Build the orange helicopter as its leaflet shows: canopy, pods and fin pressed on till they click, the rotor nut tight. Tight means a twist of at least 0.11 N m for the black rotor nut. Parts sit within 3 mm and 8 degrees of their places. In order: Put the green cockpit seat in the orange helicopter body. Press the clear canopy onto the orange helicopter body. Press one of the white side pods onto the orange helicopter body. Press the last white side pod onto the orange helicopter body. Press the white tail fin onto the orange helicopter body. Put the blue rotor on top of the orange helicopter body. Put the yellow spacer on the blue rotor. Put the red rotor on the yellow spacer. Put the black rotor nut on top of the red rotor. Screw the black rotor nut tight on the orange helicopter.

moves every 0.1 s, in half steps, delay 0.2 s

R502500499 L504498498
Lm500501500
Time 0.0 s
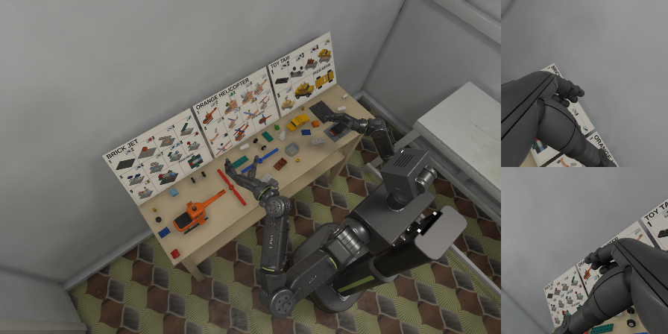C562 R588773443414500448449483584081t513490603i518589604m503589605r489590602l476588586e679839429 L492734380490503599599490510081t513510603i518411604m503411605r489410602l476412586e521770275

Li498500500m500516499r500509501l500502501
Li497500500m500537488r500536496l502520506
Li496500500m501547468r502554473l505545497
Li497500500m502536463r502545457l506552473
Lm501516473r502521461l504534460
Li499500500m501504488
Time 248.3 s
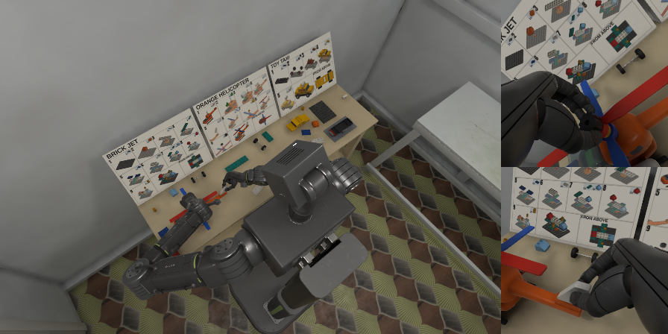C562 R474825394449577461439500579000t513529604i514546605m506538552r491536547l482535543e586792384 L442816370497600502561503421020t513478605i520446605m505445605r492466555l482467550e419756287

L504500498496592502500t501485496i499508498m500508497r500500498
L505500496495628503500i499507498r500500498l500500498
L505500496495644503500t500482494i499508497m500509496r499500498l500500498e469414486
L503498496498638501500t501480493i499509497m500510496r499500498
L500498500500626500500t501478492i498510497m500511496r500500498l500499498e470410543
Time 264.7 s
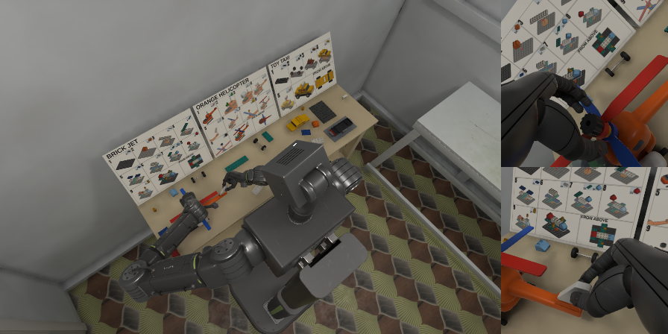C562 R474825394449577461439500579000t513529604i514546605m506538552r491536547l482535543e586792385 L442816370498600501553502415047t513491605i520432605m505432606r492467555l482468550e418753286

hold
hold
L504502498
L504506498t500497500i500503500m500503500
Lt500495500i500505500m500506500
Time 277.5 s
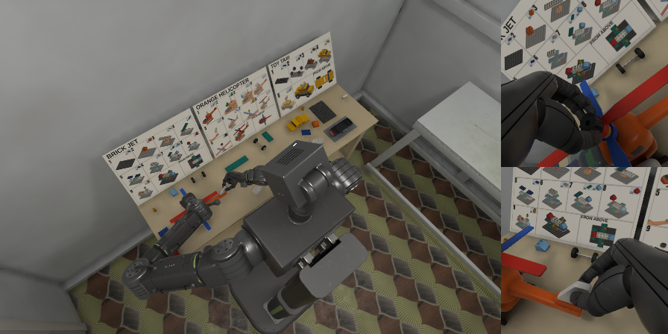C562 R474825394449577461439500579000t513530604i514546605m506538552r491536547l482535543e586792385 L442816370497600502561503421018t513478605i521448605m506447605r492466551l483467546e418755287

hold
L503498501498524501500t502483495i498507498r500499498l500499499
L504498500498546501500
L504498498499566503500
L502498499499570503500
L502498499500554500500r499499499l500499499
L502498499500532500500
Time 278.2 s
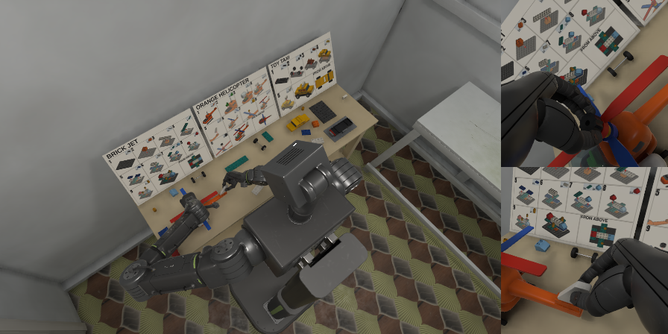C562 R474825394449577461439500579000t513530604i514546605m506538552r491536547l482535543e586792385 L442816370497600501546503411018t513478605i520448605m506447605r492466548l482466544e417752285

hold
hold
hold
hold
L502498499498522501500
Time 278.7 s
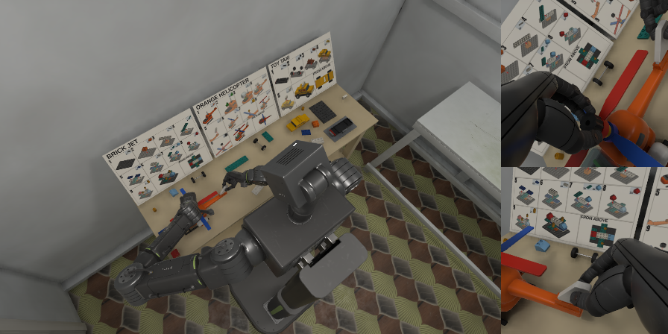C562 R474825394449577461439500579000t513530604i514546605m506538552r491536547l482535543e586792385 L442816370497600502523503403018t513478605i520447605m506447605r491465547l482465543e416749283

L504498498498546501500
L504500498496566502500
L504498498498570501500e485456510
L502498499500554500500
hold
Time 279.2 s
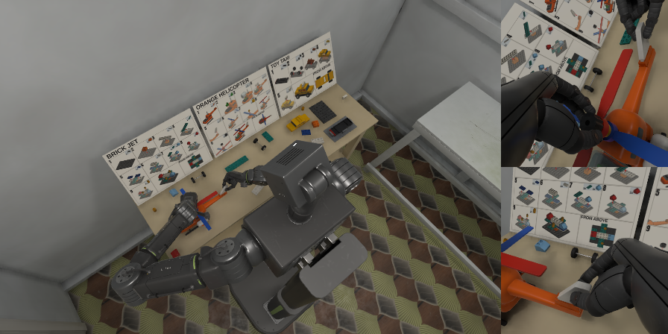C562 R474825394449577461439500579000t513530604i514546605m506538552r491536547l482535543e586792385 L442817370497600501501501400018t514478605i520447605m506447605r491465547l482465543e415746282

Lt498483495i499508497r500499499
Lt497481494i499509497m499508497
Lt496479493i499510496m499509496
Lt497477492i498511496m499510496
L503498501500502500500t497477492
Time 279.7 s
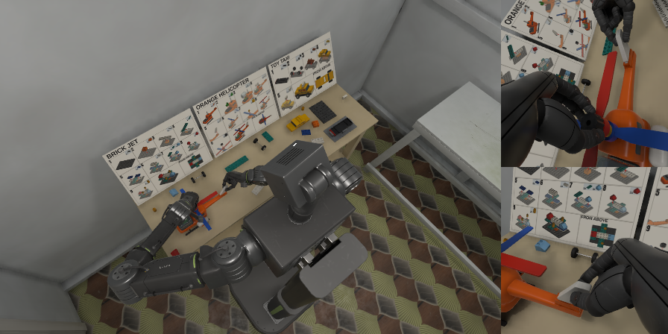C562 R474825394449577461439500579000t513530604i514546605m506538552r491536547l482535543e586792385 L442816370497600502482501402018t516478605i520447605m505448605r491464547l482465543e414741283

L504498500498512501500t497477492
L504498498498524501500
L504498498498534501500
L502498499499536503500
Rt502512496 L502498499501528502500
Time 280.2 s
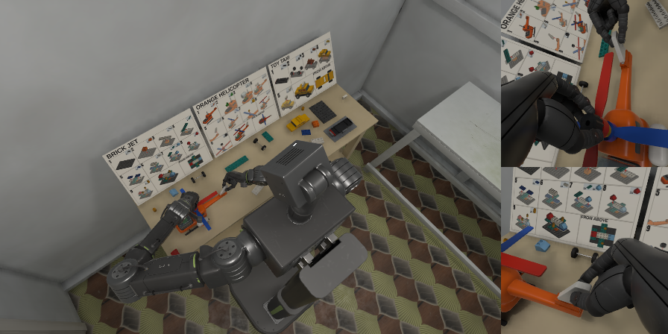C562 R474825394449577461439500579000t513530604i514546605m506538552r491536547l482535543e586792385 L442816370497600501476501403018t515478605i519447605m504448605r491464547l482465543e413741284

Lt496477492
hold
hold
Lt494477492i499512496
hold
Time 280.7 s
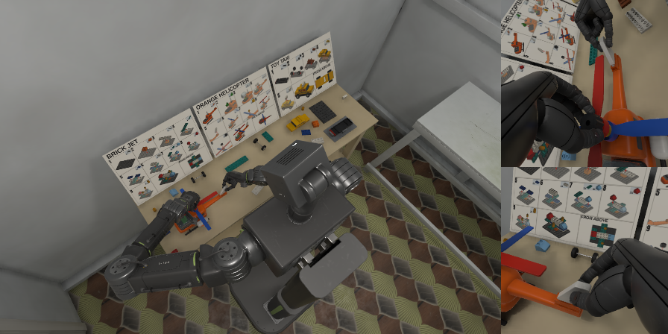C562 R474825394449577461439500579000t513530604i514546605m506538552r491536547l482535543e586792385 L442816370497600502462501407018t515478605i519447605m504448605r491464547l482465543e412738286

L504498500500502500500
L504498500500510500500
L504498500498520501500
L504498498498528501500
L502498499498530501500e494480525
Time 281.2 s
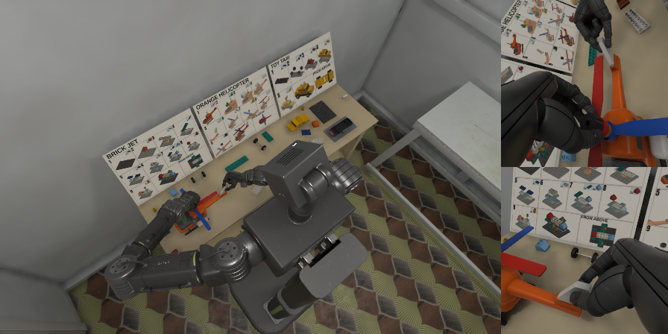C562 R474825394449577461439500579000t513530604i514546605m506538552r491536547l482535543e586792385 L442816370497600502460501408018t514478605i520447605m504448605r491464547l482465543e412737286

L502498499500524500500
L503498501500514500500t494478492i498510497m501512495
hold
hold
hold
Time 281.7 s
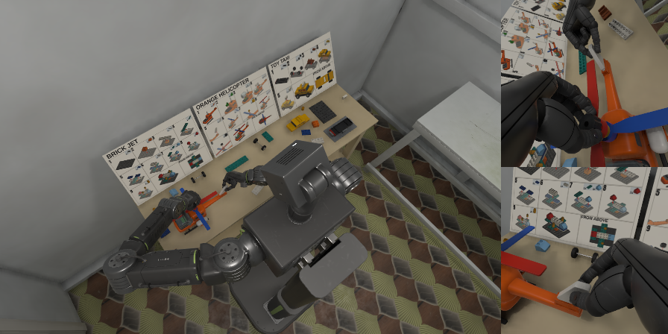C562 R473825394449577461439500579000t513529604i514546605m506538552r491536547l482535543e586792384 L442816370497600502447500415017t514477605i520449605m504447606r491464547l482465543e411734290

hold
hold
hold
L505498497
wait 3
Lt496484495i498506498m500509496
Lt498494499i499502500m500503499
Lt500501500i500499500m500499500
Lt500501500i501499500m500499500
Lt500502500i501498500m500498500
Lt500502500i500498500m500498500
Lt499505500i500493500m500494500r500501501l500500501
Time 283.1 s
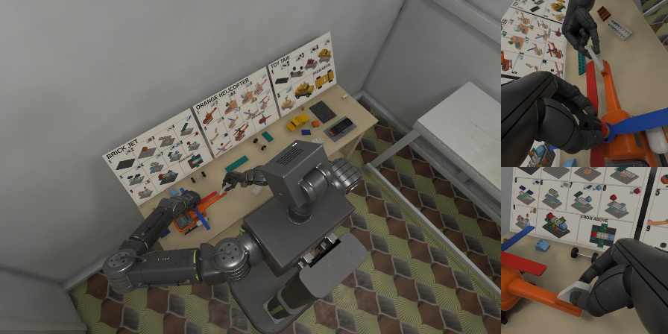C562 R474825394449577461439500579000t513530604i514546605m506538552r491536547l482535543e586792384 L442816370497600502447500415021t514479605i521447605m505444606r491464547l482465543e411734290

Lt499509500i500488500m500489499l501502502
Lt499510500i500486500m500488499r500500504l500501504
Lt499507499m501492499r500501503l500501503
Lr500501506
Lt500501500l500500501
Ll500500501
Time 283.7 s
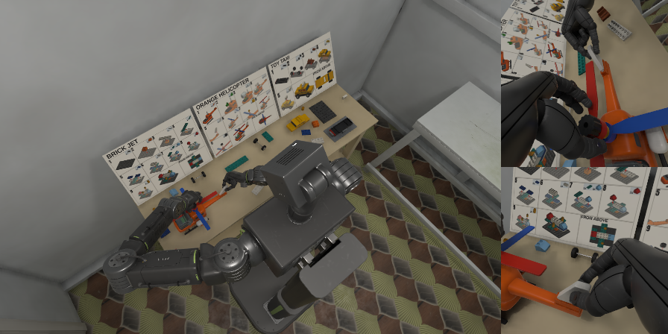C562 R474825394449577461439500579000t513530604i514546605m506538552r491536547l482535543e586792385 L442816370497600502446500416045t513489605i520433605m505432605r492465550l482467546e411734290

Lr500500502l500500501
Ll500500501
Ll501500501
Ll501500501
Ll500500501
Ll500500501
Ll500500501
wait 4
Rt500509497i501491497 Lt500498500i499502500m500502500
Rt500504499i500497499 Li499501500m500501500
Rt500499500i500501500 Lt501491499i499505500m500504500r500500499
Ri500501500 Lt500496500i500503500r500500501
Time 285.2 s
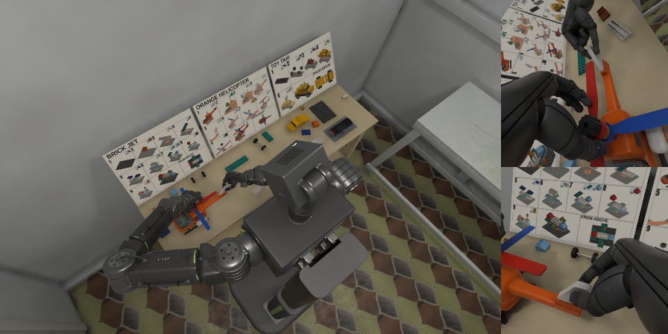C562 R474825394449577461439500579000t513529604i513546606m506538552r491536547l482535543e586792385 L442816370497600502446500416046t513490605i520432605m506432605r492466555l482467550e411734290

Rt500498500i500502500 Lt500493499i500504499m500504499r500500499
Rt500498500i500502500 Lt499501500i500501500m500501500r500500501
Rt500495500i499506500m500500501r500500501l500500501
Rt500490500i499512500m500499504l500499503
Rt500492500r500498505
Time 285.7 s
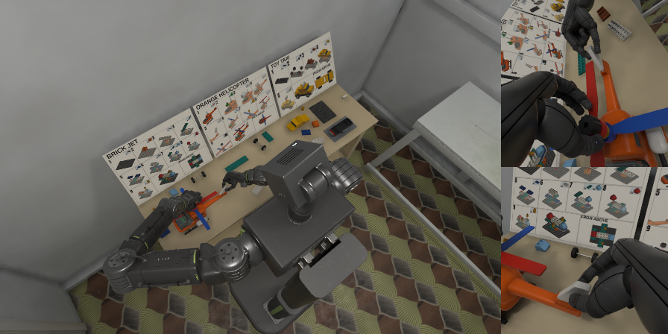C562 R474825394449577461439500579004t513527604i513549606m506538552r491536547l482535543e586792385 L442816370497600502446500416035t513484604i520436605m506436605r492466555l482467550e411734290

Rm500499506r500499503l500499503 Lt500501500
Rm500499505r501498504
Rm500500505r501498503l501498503
R502496499m500500502r500499503 L502496499
R508478503m500500502r500500503l501499503 L504478494
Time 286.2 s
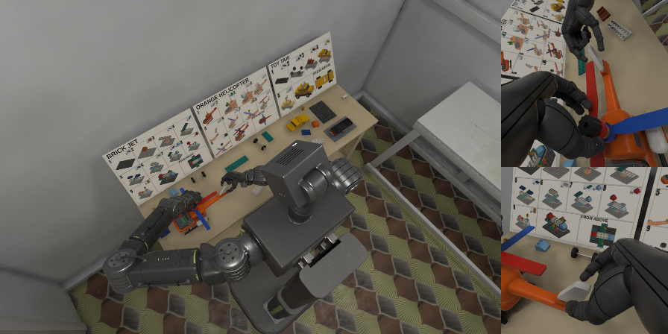C562 R474825394449577461439500579018t513518604i512561606m506536560r492534552l481534546e586792385 L442816370497600502446500416038t512486604i519436605m506435605r492466556l482467550e411734290

R515456508m500500501r500500501 L508454485
R528434509r500501501 L521430461
R544420504 L537416434
R566414489 L547414413
R584410476 L551416407
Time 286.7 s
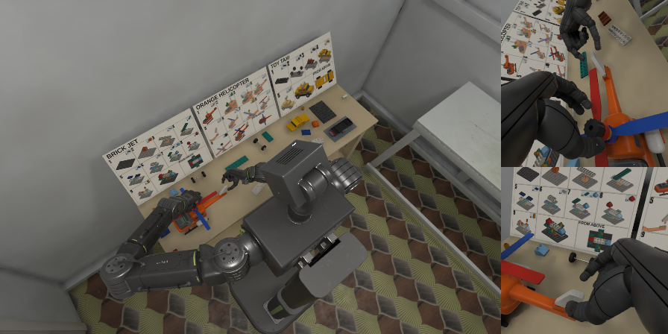C562 R476818396449577461439500579018t513518604i513561606m506536562r492533555l482533550e587791386 L443810367497600502446500416038t512486604i519436605m506435605r492466556l482467550e411732286

R594414464 L547428416
R593420463e583460507 L537442434
R579434467 L525464459
R561450475 L515480480
R539468484
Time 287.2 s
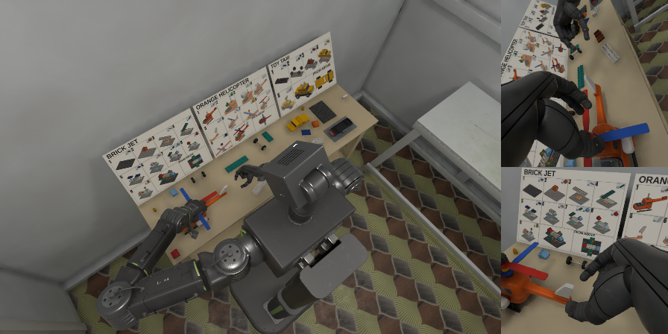C562 R491802391449577461439499579018t513518604i513561606m506536562r492534555l482533550e601786387 L451795351497600503447500415038t512486604i519436605m506435605r492466556l482467550e415727267

hold
hold
hold
hold
hold
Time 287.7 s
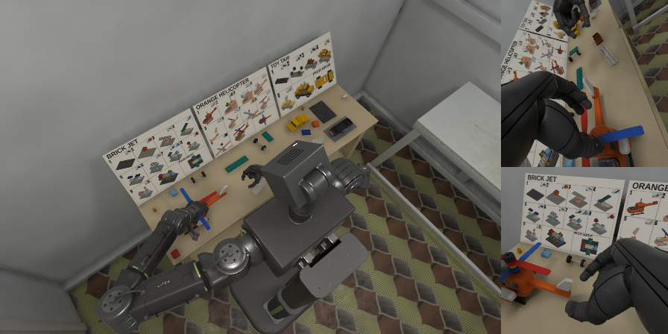C562 R497797388449577461439500579018t513518604i513561606m506536562r492534555l482533550e608782388 L452794350497600502446500416038t512486604i519436605m506435605r492466556l482467550e416726264

R502498499
hold
hold
hold
hold
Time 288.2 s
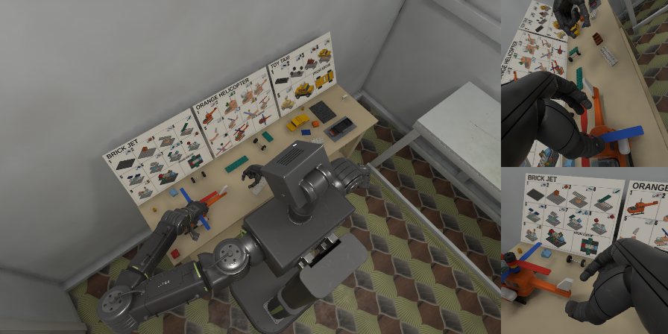C562 R497797388449577461439500579018t513518604i513561606m506536562r492534555l482533550e608782388 L452794350497600502446500416038t512486604i519436605m506435605r492466556l482467550e416726264

hold
hold
hold
hold
hold
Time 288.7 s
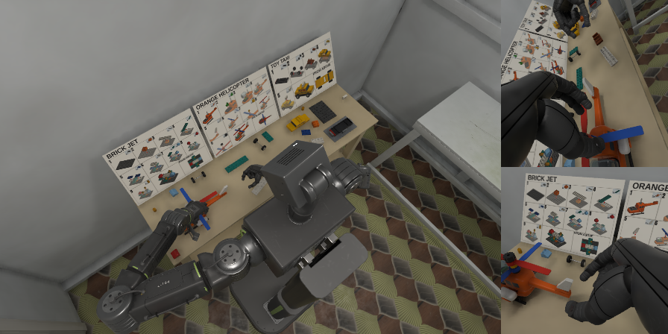C562 R497797388449577461439500579018t513518604i513561606m506536562r492534555l482533550e608782388 L452794350497600502446500416038t512486604i519436605m506435605r492466556l482467550e416726264

done
